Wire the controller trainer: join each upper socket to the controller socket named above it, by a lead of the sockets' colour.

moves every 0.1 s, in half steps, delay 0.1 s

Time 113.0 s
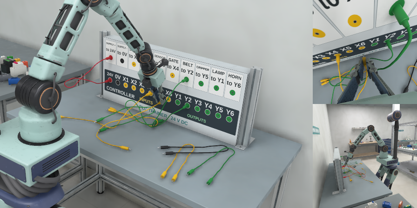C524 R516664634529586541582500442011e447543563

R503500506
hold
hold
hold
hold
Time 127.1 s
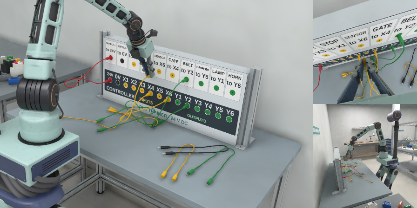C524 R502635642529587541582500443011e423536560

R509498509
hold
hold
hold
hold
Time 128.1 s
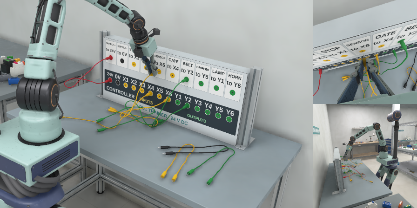C524 R505635645530586542582500443011e424537563

R505498509
R507498509
R507500509
R507500511
R507500511
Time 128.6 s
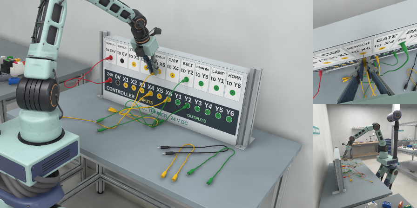C524 R506635647530586542582500443011e425538565

R507500509
R507500509
R507500509500500500500
R505500509
R502502502500500500500
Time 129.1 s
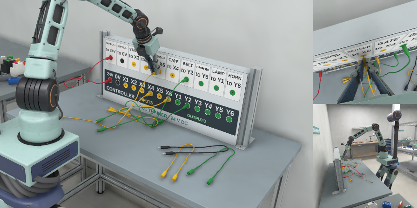C524 R507635649529587541582500443011e426540568

hold
hold
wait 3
R504502504
R507502511
R512502517
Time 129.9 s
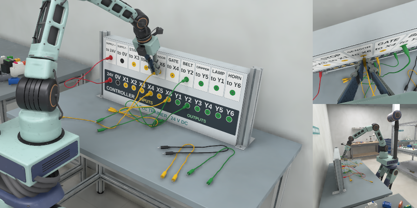C524 R507635649529587541582500443011e426540568

R516502522
R516502522
R517502524502500498500
R517502524
R517502524502500496500
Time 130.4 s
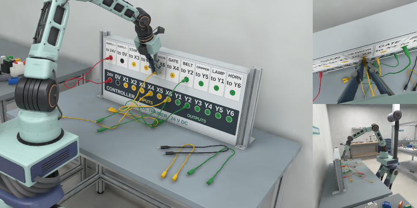C524 R508635650527588539582500443011e427542570

R514502520
R507502511502500496500
R505500507
hold
R505500507
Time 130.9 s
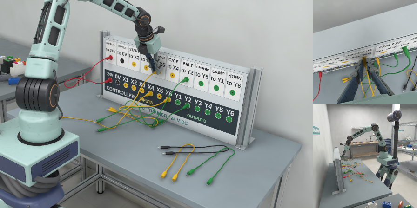C524 R508634650527588538582499443011e427541570

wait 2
R507500509502500500500
R509500513
R512500517
R514500522
R517500524
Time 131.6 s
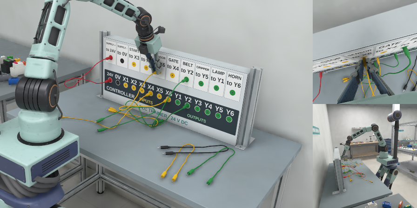C524 R508634650526589538582500443011e427542571

R519500528
R523500531
R524500535
hold
R526500537
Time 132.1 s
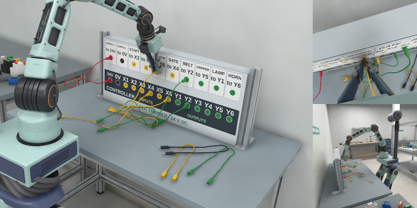C524 R509634650525590536582500443011e428543572

R519500528507500495500
R509498513
R505498509
R505498509504500496500
hold
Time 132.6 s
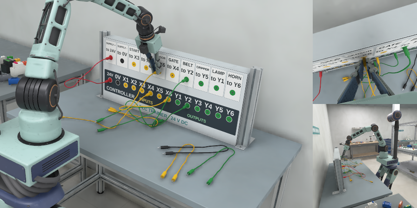C524 R508634650526589537582500443011e427542571

hold
R505498509
hold
R509498513
R512498517
R514498522
R517498526
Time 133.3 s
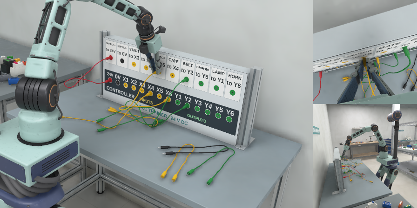C524 R509634650525589537582500443011e428542571

R521498531
R522498533
R526498537
R528498539
R527496541507500495500
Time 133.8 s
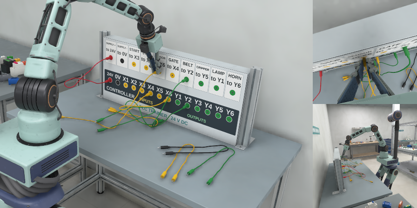C524 R509634650524591535582500443011e429544573

R526496537
R516496522509500493500
R505496509509500493500
R504496504
hold
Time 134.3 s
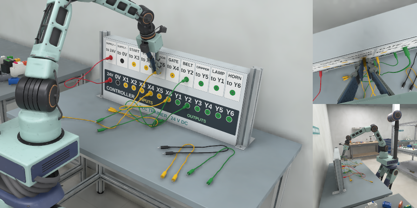C524 R509634650524590535582500443011e428543572

hold
hold
R500500500500500500500
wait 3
R500500500500500500510
R500500500500500500509
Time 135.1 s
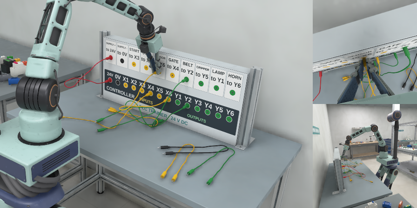C524 R509635650525590536582500443011e428543572

hold
hold
hold
R493502491502500498500
R486504480
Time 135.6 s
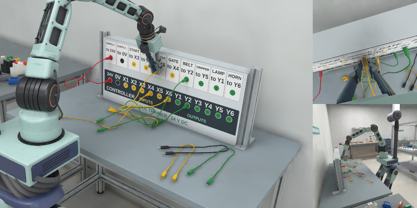C524 R509635650525590536582500443020e428543572

R481506474
R481510474
R484510480
R489506487
hold
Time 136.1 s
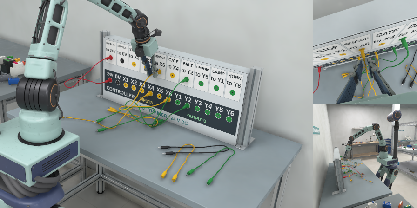C524 R504637644525589537582500443020e425539566

hold
hold
R500500498500500500480
hold
R500500500
hold
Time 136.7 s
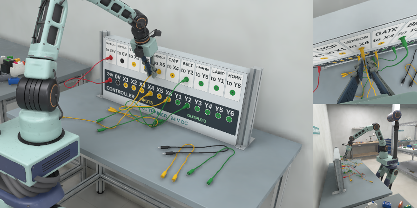C524 R504637644525589537582500443008e425538565

hold
hold
hold
hold
hold
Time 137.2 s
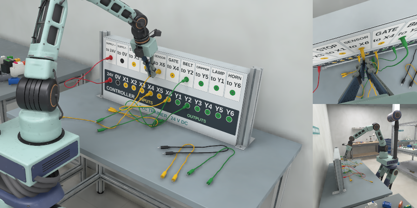C524 R504637644526589537582500443004e425538565

hold
R502500502
R505500507
R509500511
R512500517
R514500522
R517500526
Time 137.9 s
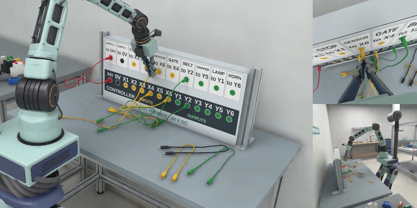C524 R504637644525590536582500443004e426539566

R521500531504502496500
R524500533507502495500
R524498533
R526494533509502493500
R523494529
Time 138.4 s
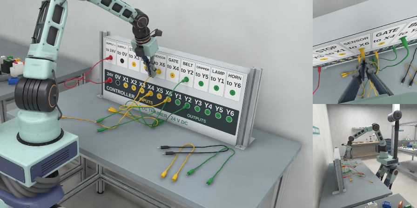C524 R504637644524590535582500443004e426540568

R514494518507502495500
R509494511
R509494509
hold
hold
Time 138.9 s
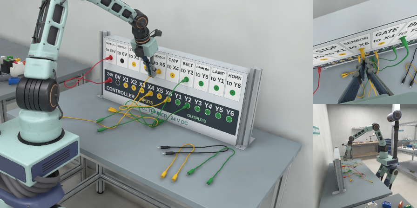C524 R504637644525590536582500442004e426539566

R509494511
hold
R502502502500500500500
hold
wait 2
R500500500
